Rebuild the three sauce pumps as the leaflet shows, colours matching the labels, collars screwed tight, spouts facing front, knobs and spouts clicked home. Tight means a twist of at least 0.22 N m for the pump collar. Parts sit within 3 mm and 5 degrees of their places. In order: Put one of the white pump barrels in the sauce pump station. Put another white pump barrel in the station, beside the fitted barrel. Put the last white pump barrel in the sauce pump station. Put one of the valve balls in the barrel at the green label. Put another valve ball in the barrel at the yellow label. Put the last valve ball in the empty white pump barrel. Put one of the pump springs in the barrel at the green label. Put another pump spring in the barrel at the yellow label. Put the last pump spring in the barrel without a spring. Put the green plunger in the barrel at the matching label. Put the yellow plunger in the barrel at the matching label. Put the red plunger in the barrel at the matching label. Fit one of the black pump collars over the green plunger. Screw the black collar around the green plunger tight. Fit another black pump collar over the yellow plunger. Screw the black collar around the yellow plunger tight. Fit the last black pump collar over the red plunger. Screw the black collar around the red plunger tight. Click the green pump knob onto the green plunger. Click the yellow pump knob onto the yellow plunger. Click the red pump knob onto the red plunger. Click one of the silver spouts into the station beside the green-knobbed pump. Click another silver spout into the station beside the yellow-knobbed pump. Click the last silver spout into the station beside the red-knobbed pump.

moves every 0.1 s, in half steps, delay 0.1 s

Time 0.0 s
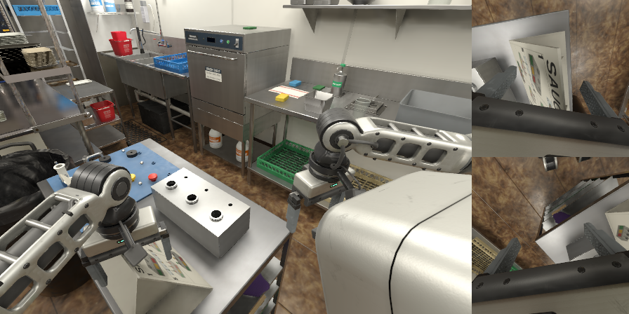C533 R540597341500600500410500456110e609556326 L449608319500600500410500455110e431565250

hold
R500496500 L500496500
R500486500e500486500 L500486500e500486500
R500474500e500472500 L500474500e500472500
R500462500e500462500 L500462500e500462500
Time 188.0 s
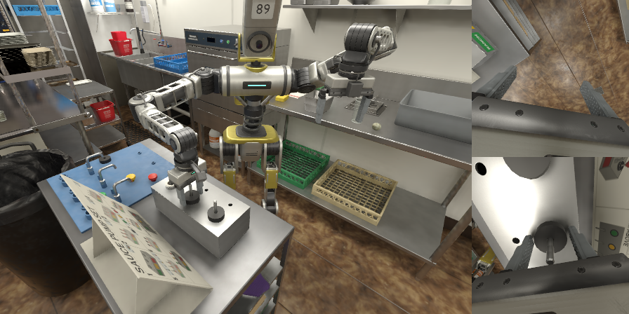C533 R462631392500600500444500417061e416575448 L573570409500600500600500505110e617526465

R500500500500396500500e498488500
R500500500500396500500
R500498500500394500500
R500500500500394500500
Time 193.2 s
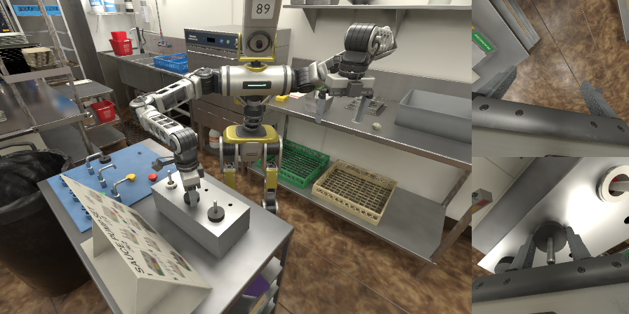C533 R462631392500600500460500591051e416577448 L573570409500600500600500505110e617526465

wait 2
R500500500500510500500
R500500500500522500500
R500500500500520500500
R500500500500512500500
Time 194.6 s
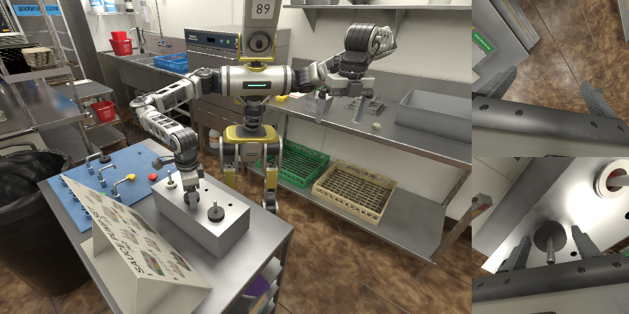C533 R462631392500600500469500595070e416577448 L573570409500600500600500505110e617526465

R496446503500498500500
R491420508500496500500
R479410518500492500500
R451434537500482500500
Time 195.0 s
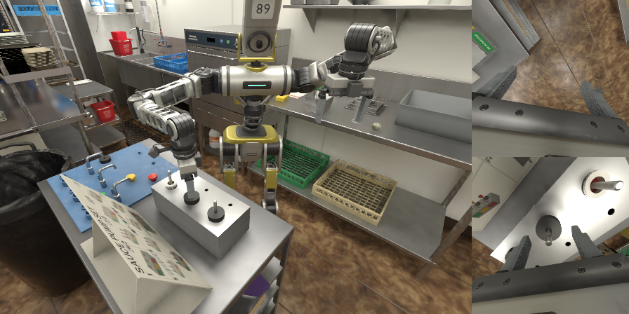C533 R460618393500600500467500595070e415573448 L573570409500600500600500505110e617526465

R424468555500472500500
R412492566500468500500
R410500568502468500500
R412502568502468500500
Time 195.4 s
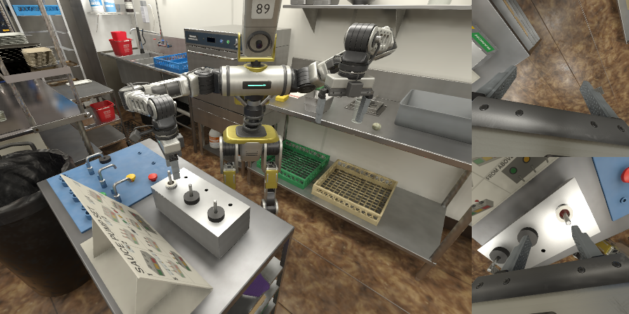C533 R444612405500600500449500586070e404570460 L573570409500600500600500505110e617526465

R412502568500468502500
R412506568500466502500
R412510566502466500500
R412516566502468500500
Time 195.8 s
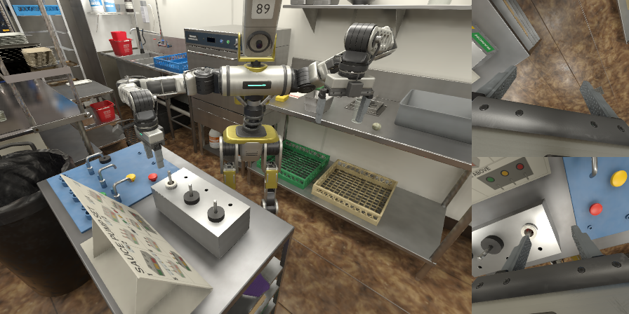C533 R426613419500600500430500571070e393569480 L573570409500600500600500505110e617526465

R412520566500468500500
R414520567500468500500
R414520565500468502500
R414522565500468502500e502486581
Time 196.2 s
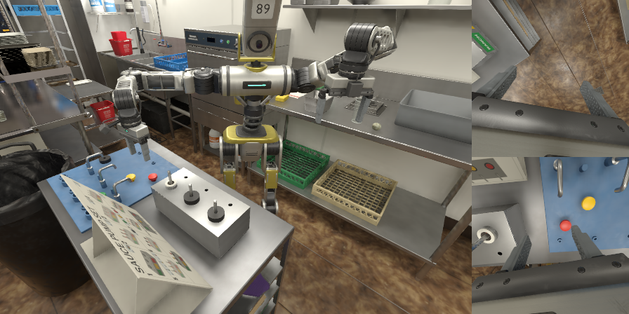C533 R407617434500600500415500553070e389566501 L573570409500600500600500505110e617526465

R412522566500468500500e507490576
R412522566500468500500e510492571
R412522566500468500500
R414520565500468502500
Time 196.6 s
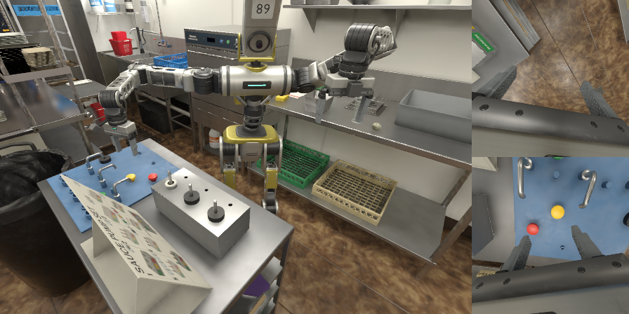C533 R388622448500600500405500531070e390563518 L573570409500600500600500505110e617526465

R414520565500466502500
R414522565500466500500
R412522566500468500500e512498533
R412522566500468502500e508506525
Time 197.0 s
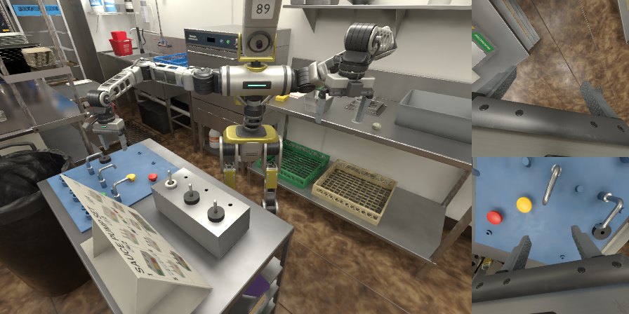C533 R369626462501600500400501508070e393561528 L573570409500600500600500505110e617526465

R414524565502468502500
R417534563500468500500
R421546560500470500500
R430558554500472502500
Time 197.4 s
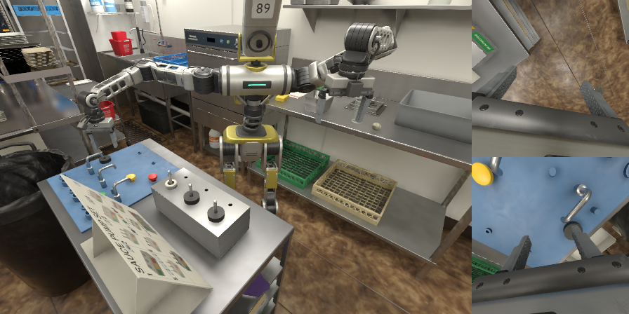C533 R351633475501600500401501485070e394562532 L573570409500600500600500505110e617525465

R441566545500476502500e491526481
R457564532500484502500
R473552519500490502500
R487530508
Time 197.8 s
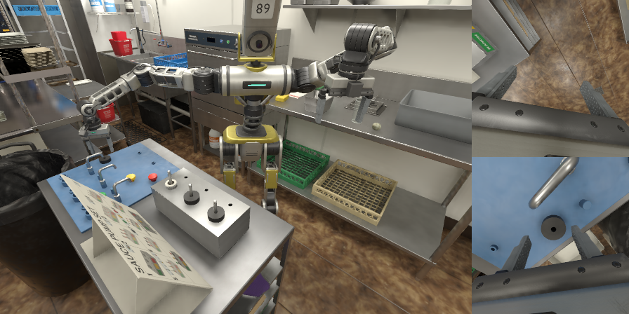C533 R340646484500600500405500470070e392566528 L573570409500600500600500505110e617526465

hold
R500500500500500500500
hold
hold
R500518500
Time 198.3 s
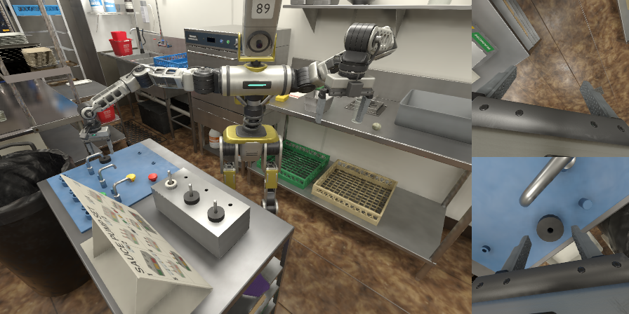C533 R339649485500600500405500469070e392567526 L573570409500600500600500505110e617526465

R500536500
R500540500
R500534500
R500520500
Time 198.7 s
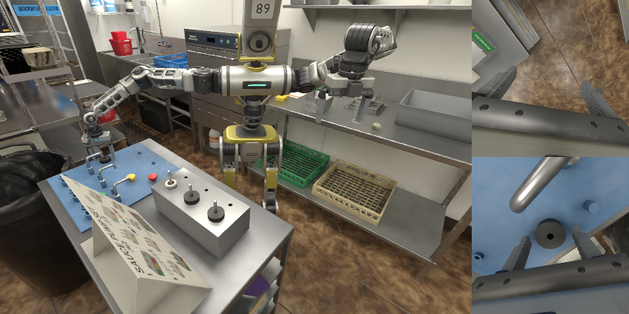C533 R339655485500600500405500469070e391568524 L573570409500600500600500505110e617526465

hold
hold
hold
R500500500500500500460
R500500500500500500460
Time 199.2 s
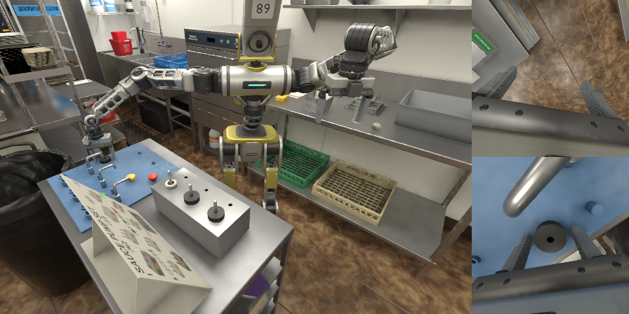C533 R339657485500600500405500469070e391569523 L573570409500600500600500505110e617526465

R500500500500500500460
R500500500500500500490
R500488500500500500490
R502466500500498500490
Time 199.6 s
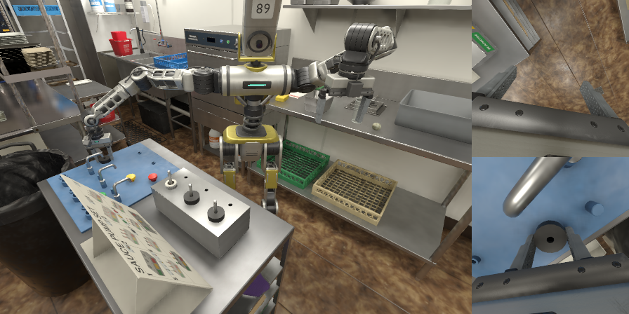C533 R339657485500600500405500469051e391569523 L573570409500600500600500505110e617526465

R506440497
R513418492500496498500e512482533
R520404486500492498500e512480533
R527400479500490500500e511478529
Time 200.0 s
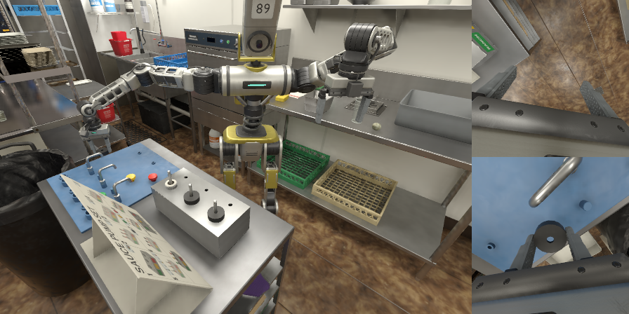C533 R340643484500600500406500466051e392566528 L573570409500600500600500505110e617526465

R543418468500484500500e510480523
R567446450500476500500e507490515
R581468440502470500500
R586480435500468498500
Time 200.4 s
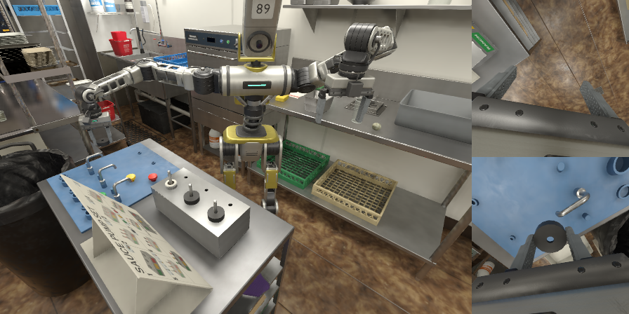C533 R352627475499600500412499453051e394562533 L573570409500600500600500505110e617526465

R588486434500468498500
R590486434500468498500
R588484434500468498500
R588484434500468498500e488508466
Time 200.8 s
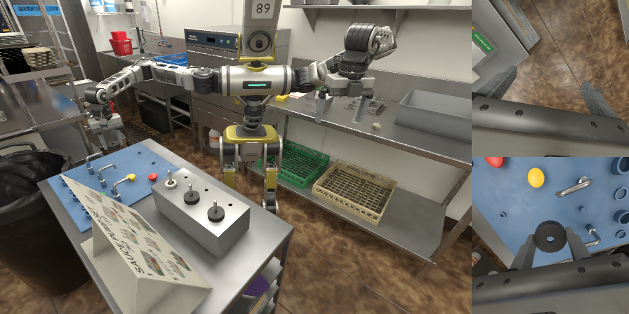C533 R370624462500600500425500434051e393561530 L573570409500600500600500505110e617525465

R588484434500466500500e486512454
R588484434500468500500e485514448
R586484435500468500500
R586486435500468498500
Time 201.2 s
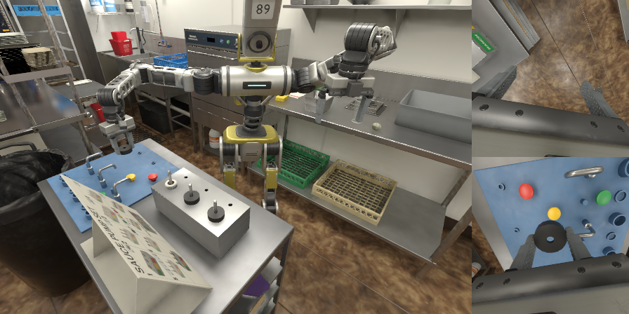C533 R389620448500600500443500418051e390563521 L573570409500600500600500505110e617526465

R588486434500468498500
R588484434500468500500
R586484435500468500500
R587486437500468500500
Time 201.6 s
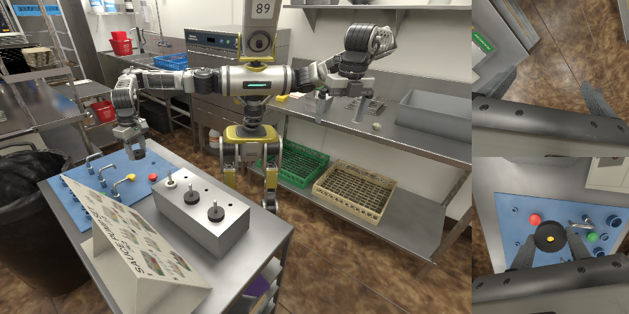C533 R408617434500600500465500406051e389565505 L573570409500600500600500505110e617526465

R587486437500468500500
R588484434500468498500
R586484435500468498500
R581488438500470500500
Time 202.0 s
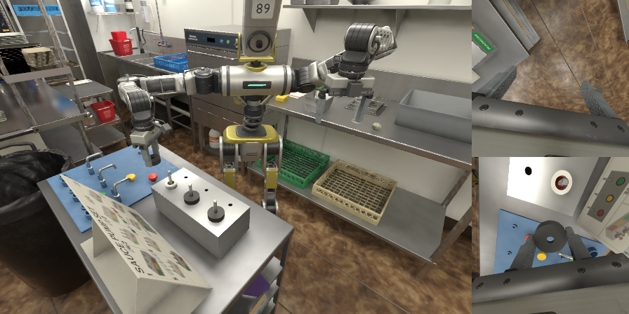C533 R427614420500600501488501401051e391568485 L573570409500600500600500505110e617526465

R569496450498474500500e532500426
R549508465498482500500
R529510479498490500500
R511508492
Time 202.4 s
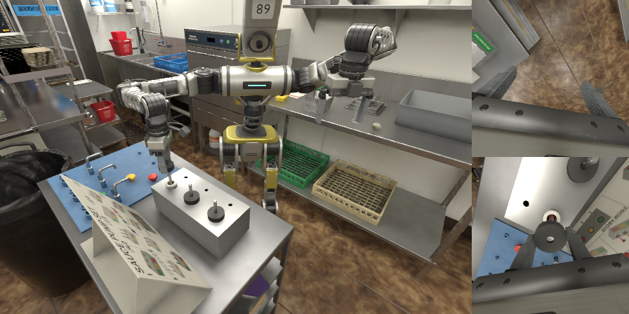C533 R440614410500600500505500400051e398569469 L573570409500600500600500505110e617526465

R502502498500498498500
hold
hold
R500512500
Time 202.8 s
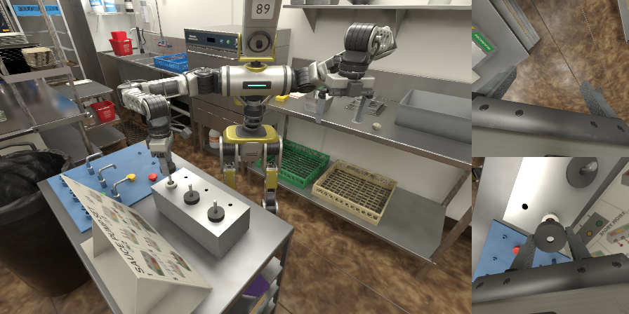C533 R440614410500600500506500400051e398570468 L573570409500600500600500505110e617526465

R500526500
R498538500
R498544500
R500546500
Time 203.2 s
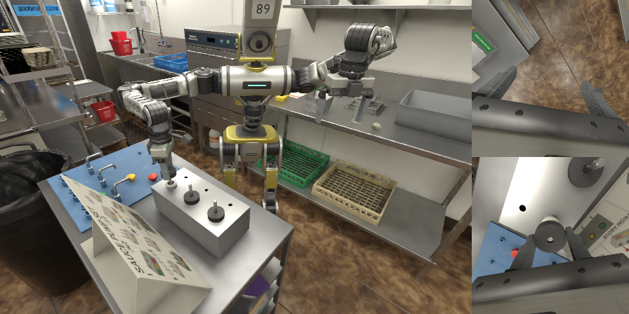C533 R440620410500600500506500400051e398571468 L573570409500600500600500505110e617526465

R500542500
R500532500
R500522500500504500500
R500514500500520500500
